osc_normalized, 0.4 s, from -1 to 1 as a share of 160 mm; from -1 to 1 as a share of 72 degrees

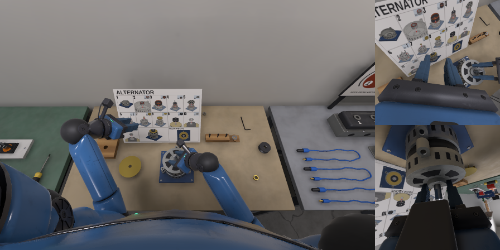R 379 82 119, 33 59 -74, -87 48 0, 41. L 456 263 265, 60 -38 -71, -53 -85 0, 34. Base. Camera 100 5 848, 53 4 -84, 8 -100 0

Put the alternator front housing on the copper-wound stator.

[0.003, 0.002, -0.014, 0.000, 0.000, 0.000, -0.16, 0.000, 0.000, 0.000, 0.000, 0.000, 0.000, 0.29, 0.000, 0.000, 0.000]
